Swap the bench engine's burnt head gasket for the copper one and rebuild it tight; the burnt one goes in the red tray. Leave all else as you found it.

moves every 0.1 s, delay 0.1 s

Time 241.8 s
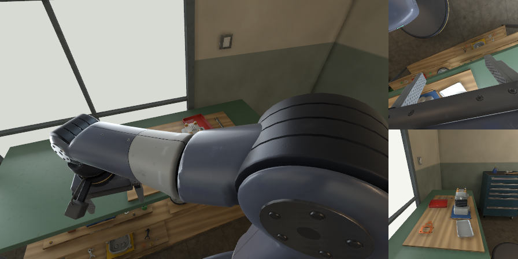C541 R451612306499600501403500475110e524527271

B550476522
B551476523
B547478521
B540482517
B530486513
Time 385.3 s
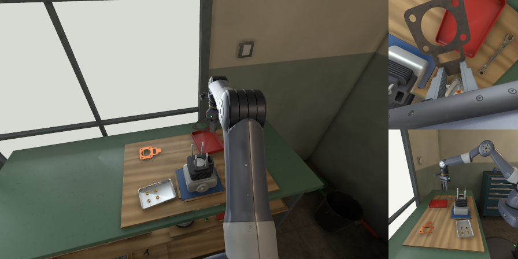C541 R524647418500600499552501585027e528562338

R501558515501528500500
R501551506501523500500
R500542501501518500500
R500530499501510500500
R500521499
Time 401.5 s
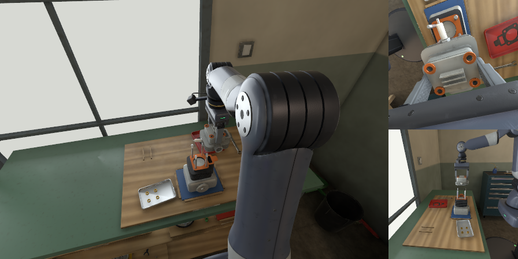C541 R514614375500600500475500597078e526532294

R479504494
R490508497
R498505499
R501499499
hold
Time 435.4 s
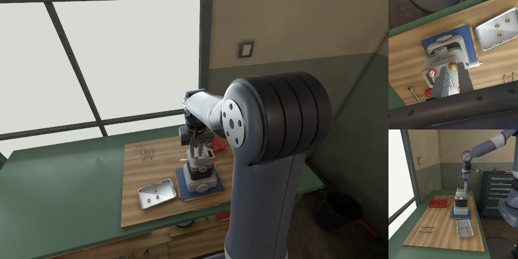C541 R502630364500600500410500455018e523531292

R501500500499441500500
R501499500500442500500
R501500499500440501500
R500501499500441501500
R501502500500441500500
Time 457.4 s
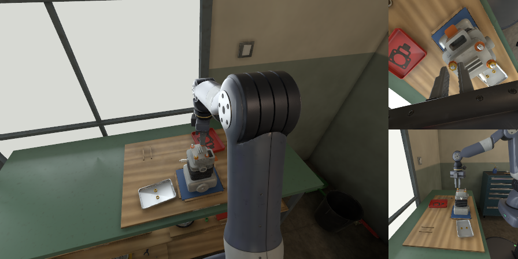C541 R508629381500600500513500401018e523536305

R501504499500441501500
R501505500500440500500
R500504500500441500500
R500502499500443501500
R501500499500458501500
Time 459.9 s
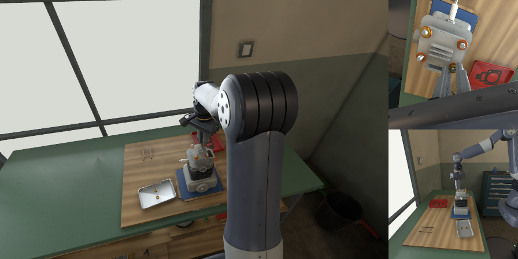C541 R508632381500600500438500578012e523537306

R500500499500521500510
R500500499500487500506
R500499499500457500500
R501497499500444501500
R501496500500441501500
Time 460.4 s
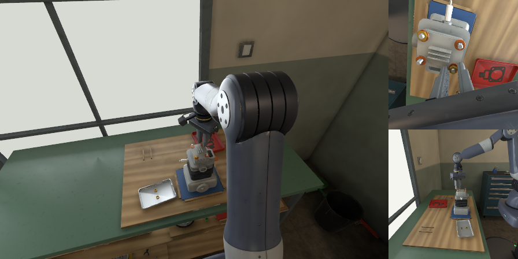C541 R508632381500600500421500562018e523537306

R501494500500440501500
R501494499500441500500
R501495499500440500500
R500498500500442501500
R500499500500441501500
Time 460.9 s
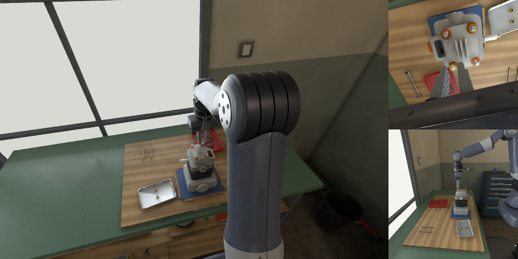C541 R508629381500600500416500446018e523536305

R501500499500441500500
R501500499500440500500
R501500499500441500500
R501500499500440500500
R500501499500441501500
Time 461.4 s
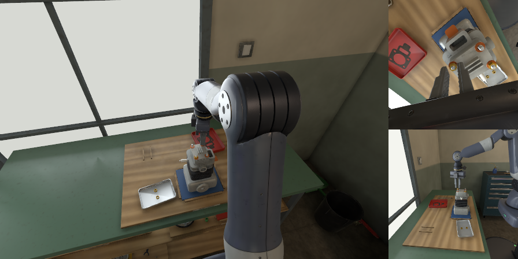C541 R509629381500600500514500401018e523536305

R500504500500442501500
R501506500500440500500
R501504499500441500500
R500502499500445500500
R500500499500458500500
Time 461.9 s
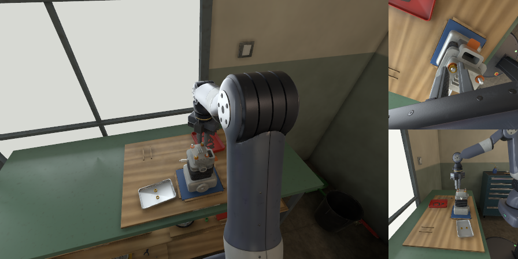C541 R508632381500600500594500466018e523537306

R501500499500473500500
R501499499500488501500
hold
hold
R501500500500500500500
hold
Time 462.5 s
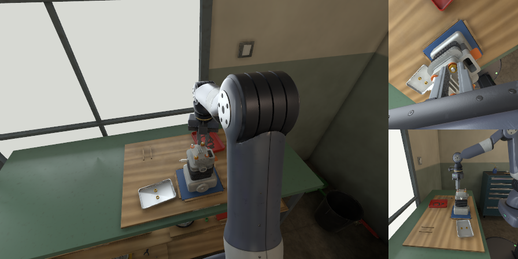C541 R508632381500600500600500491018e523537306

R500500499500504500482
R500499499500525500500
R500499499500547499500
R501499500500558499500
R501499500500558500500
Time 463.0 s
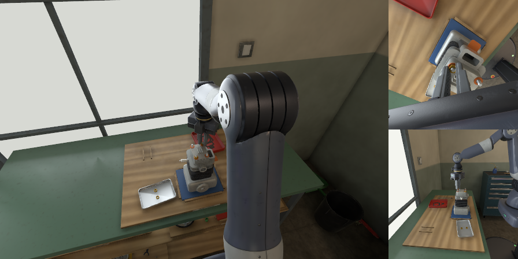C541 R508632381500600500584500446012e523537306

R501499500500559500500
R501499499500560499500
R501499499500559499500
R501499499500558499500
R501499499500560499500
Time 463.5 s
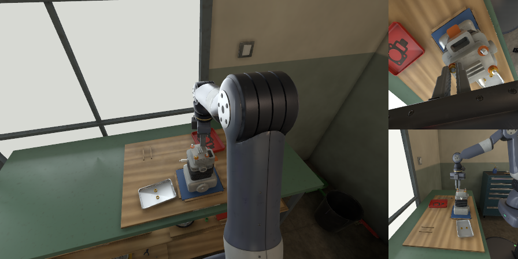C541 R508632381500600500489500401012e523537306

R500499499500560499500
R500499499500559499500
R500499499500560500500
R501499499501559500500
R501499499501558500500
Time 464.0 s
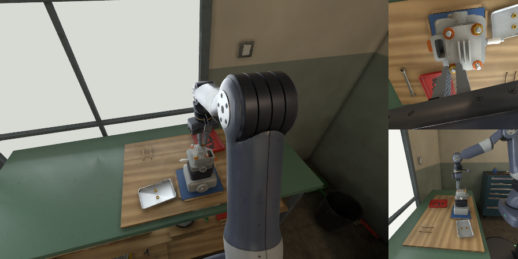C541 R508632381500600500402500480012e523537306

R500499499500558500500
R500499499500559500500
R500499499500559499500
R500499499500556499500
R500499499500543500500
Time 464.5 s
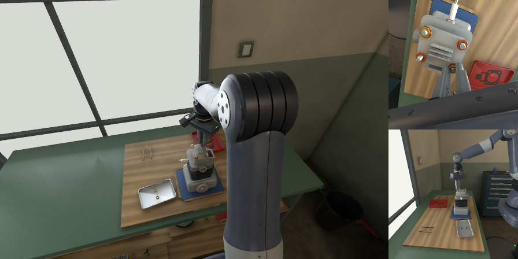C541 R508632381500600500430500571012e523537306

R500499499500522500510
R500499499500487500506
R500499499500457501500
R501498499500443501500
R501496499500442500500
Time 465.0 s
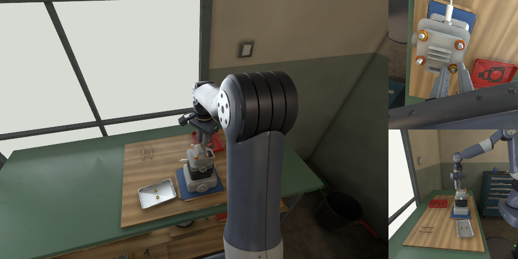C541 R508632381500600500421500562018e523537306

R501494499500440500500
R501494500500441500500
R501496500500441501500
R500498499499440501500
R500499499500440500500
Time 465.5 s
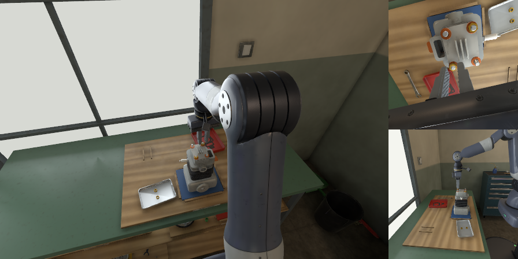C541 R508629381500600500417500445018e523536305

R501500500500442500500
R501499499500442500500
R501499499500441501500
R500501499500441501500
R501502500500441500500
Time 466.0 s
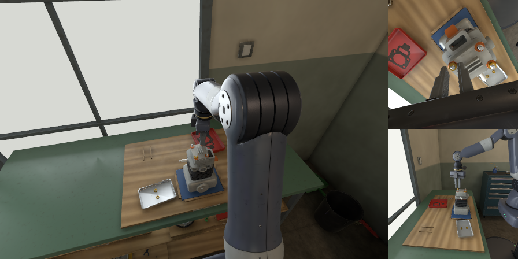C541 R508629381500600500501500400018e523536305

R501504500500441500500
R500505499500440500500
R500504499500441501500
R500502499500443501500
R501500499500458500500
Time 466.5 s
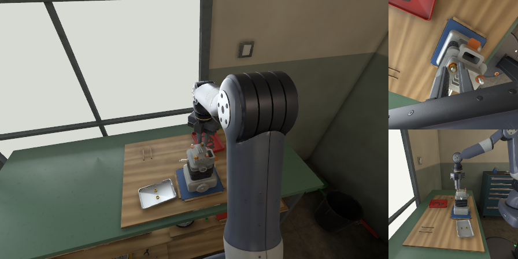C541 R508632381500600500594500467018e523537306

R501500499500478500482
R501499500500512500500
R500500500500543500500
R500500499500557500500
R501500499500560499500
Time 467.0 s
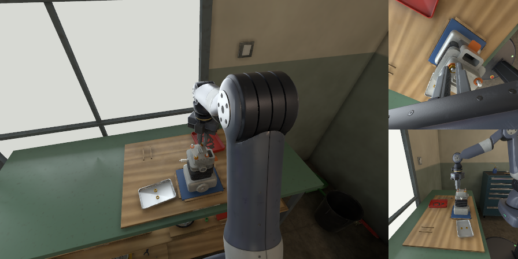C541 R508632381500600500585500447012e523537306

R501500499500560499500
R501500499500560499500
R501500499500560499500
R501500499500560499500
R501500499500559499500
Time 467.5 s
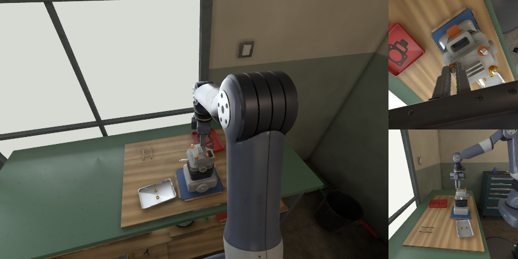C541 R509632381500600500477500403012e523537306

R500500499500560500500
R500500499500558500500
R500500499500558499500
R500500499500559499500
R500500499501559500500
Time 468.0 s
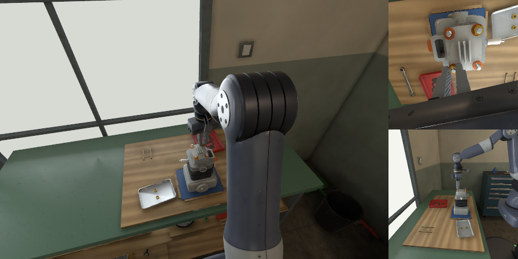C541 R508632381500600500405500468012e523537306

R500500499501559500500
R500500499500560500500
R500500499500558500500
R500500499500557500500
R500500499500544500500
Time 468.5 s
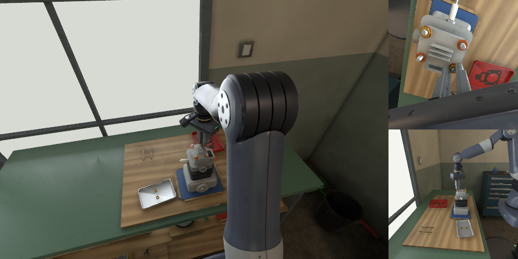C541 R508632381500600500429500571012e523537306

R500500499500527500500
R500500499500512500500
hold
hold
R500500499500475500510
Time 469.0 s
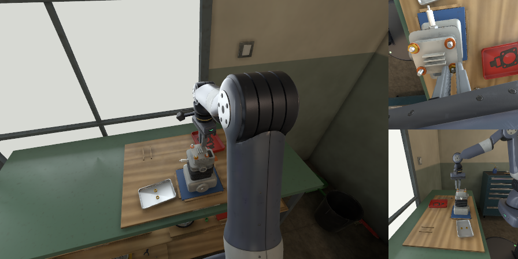C541 R508632381500600500458500591012e523537306

R500499499500450500506
R500498499500442500500
R501495500500442500500
R501494500500441500500
R501494499500441501500
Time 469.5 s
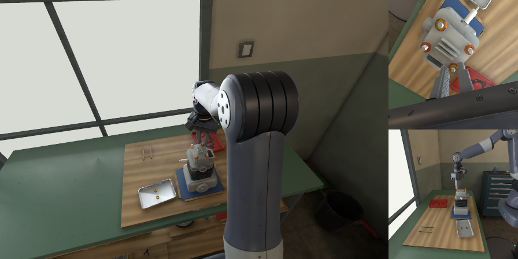C541 R508631381500600500402500521018e523537306

R501496499500440501500
R501498500500440500500
R500499500500442500500
R500499499500442500500
R501499499500441500500
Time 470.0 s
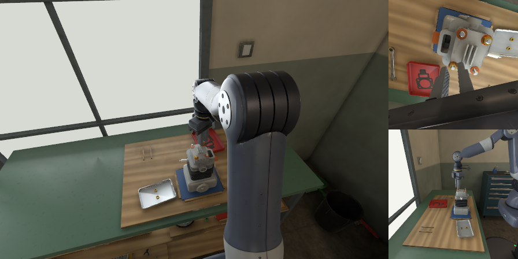C541 R508630381500600500439500421018e523536305

R501500499500441500500
R501501500499440500500
R501502500499441501500
R500504499500441501500
R500505499500441501500
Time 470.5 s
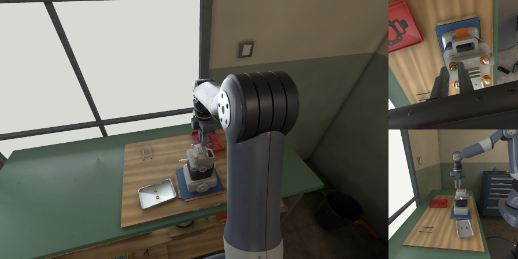C541 R509630381500600500545500411018e523537306

R500503499500441500500
R501502500500443500500
R501501499500458501500
R501500499500477501482
R501499499500512500500
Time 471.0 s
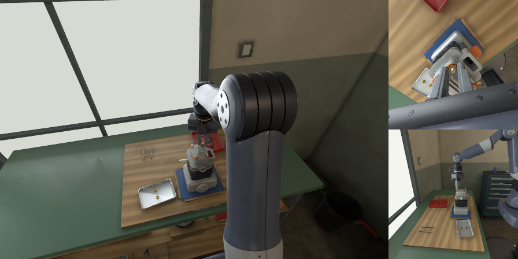C541 R508632381500600500599500484018e523537307

R500499499500544499500
R500499499501557499500
R500499499501559500500
R501499499500560500500
R501499499500559500500
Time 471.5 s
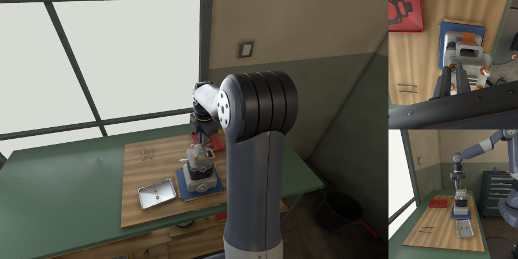C541 R508632381500600500553500415012e523537306

R501499499500560499500
R501499499500560499500
R501499499500559500500
R500499499500559500500
R500499499500560500500
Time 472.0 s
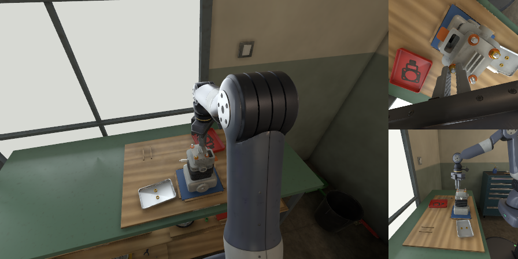C541 R509632381500600500437500422012e523537306

R500499499500559500500
R500499499500559499500
R500499499500559499500
R500499499500560500500
R500499499501560500500
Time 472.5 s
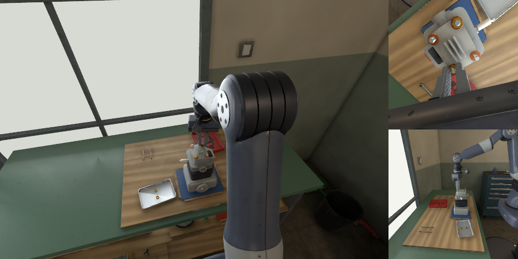C541 R508632381500600500403500524012e523537306

R500499499501559499500
R500499499500558499500
R500499499500546500500
R500499499500533500500
R500499499500518500500
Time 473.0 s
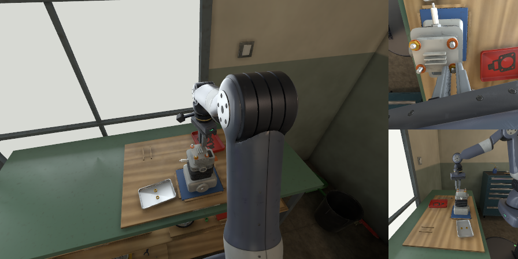C541 R508632381500600500455500589012e523537306

hold
hold
R501499499500501500510
R501499499500500500506
hold
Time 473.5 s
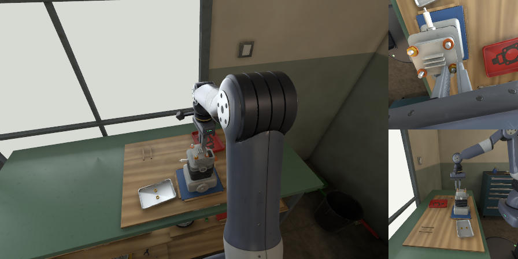C541 R508632381500600500464500593019e523537307

hold
R500499499
R500493499
R499486499500499500500
R491484496500492501500
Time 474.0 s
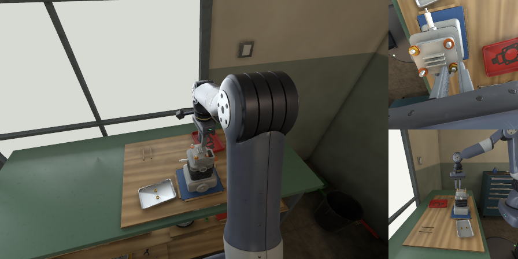C541 R508630381500600500464500593018e523537306

R480486491500484501503
R465492484500478500500
R452500478500473500500
R446508476500470500500
R444514476500469500500
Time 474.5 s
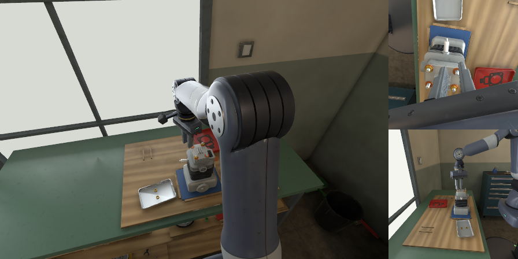C541 R487627372500600500427500568021e517535300

R448524477500469501500
R452533479500468501500
R458542481500468501500
R464550483499468501500
R474555488499468501500
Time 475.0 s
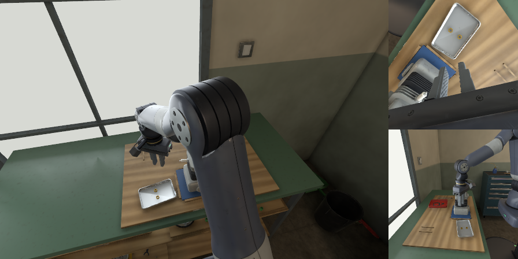C541 R464644362500600500402500521021e506539303

R482559492500468501500
R491556496500471501500
R498551498500475501500
R501540499500481501500
R501525499500488500500
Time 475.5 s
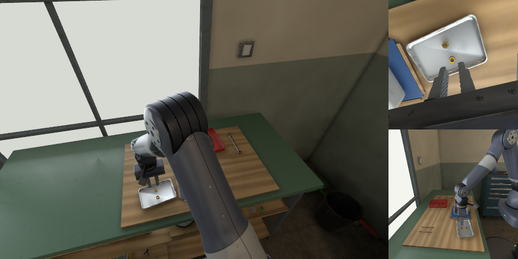C541 R456676358500600500406500465021e491553315

R501512499500494500500
hold
R502499500
hold
hold
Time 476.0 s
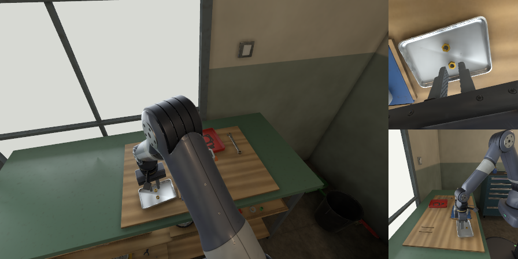C541 R457679359500600499408500460021e490555317

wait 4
R502503499
R503506498501499500500
R503508499
R501507500
hold
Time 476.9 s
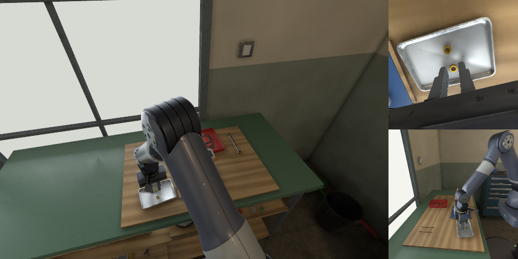C541 R457682358500600500409500459021e490556318

R501500499500500500479
R501499499
hold
hold
R501498500
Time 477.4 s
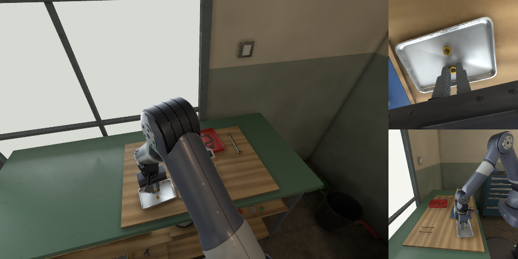C541 R457683358500600500409500459012e489557318

R501492500
R501484500500498501500
R501473499500486501500
R502462500500471500500
R507450502500458500500
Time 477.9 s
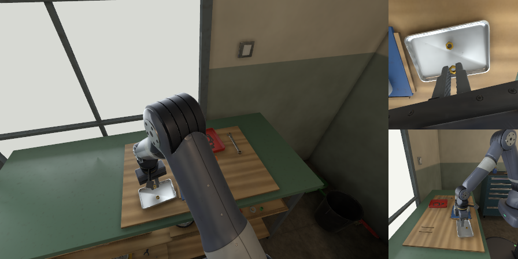C541 R457671358500600500420500440012e493550313

R513443505499450500500
R521444509499448500500
R528446513500446500500
R534451515500447500500
R538453518500447500500
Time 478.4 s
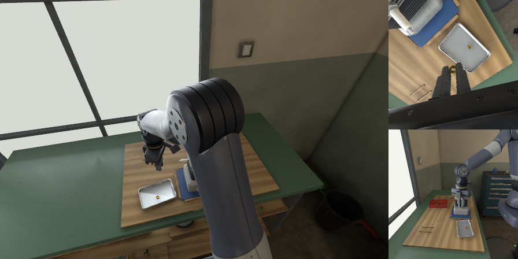C541 R467644363499600500496500400012e505540305

R541460519499448500500
R545465521500447500500
R546479521500450500500
R543491520500456500500
R533500515500467500500
